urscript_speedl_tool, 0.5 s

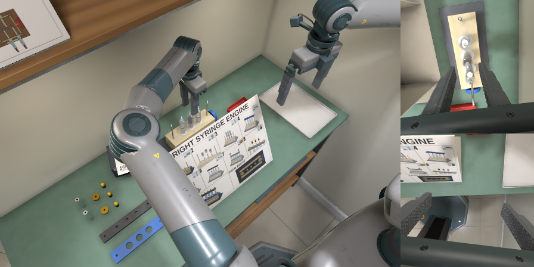R 297 611 563, 0 100 0, 87 0 49, 128. L -39 781 645, 0 100 0, -65 0 76, 42. Base. Camera 977, 0 83 56, 100 0 0

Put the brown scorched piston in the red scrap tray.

speedl(in_tool([0.000, 0.000, 0.000, 0.00, 0.00, 0.00]), a=5) # right
rq_move(0) # right
speedl(in_tool([0.001, 0.002, 0.050, 0.00, 0.00, 0.00]), a=5) # left
rq_move(172) # left
set_base([0.000, 0.000, 0.000])
